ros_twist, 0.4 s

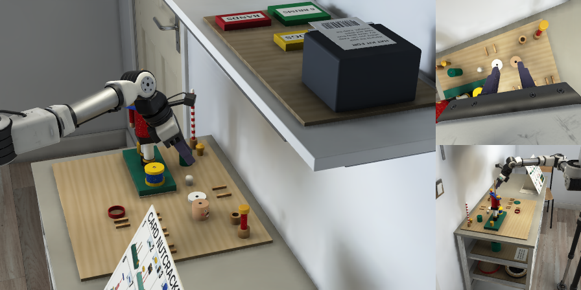R 772 -212 183, 49 -5 -87, -11 -99 -1, 39. Base. Camera 351 -1685 1044, 28 83 -48, 95 -32 -1

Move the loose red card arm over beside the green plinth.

twist: {linear: {x: 0.129, y: -0.177, z: -0.078}, angular: {x: 0.00, y: -0.01, z: 0.14}}
gripper: {position: 0.039}
cmd_vel: {linear: {x: 0.000, y: 0.000}, angular: {z: 0.000}}
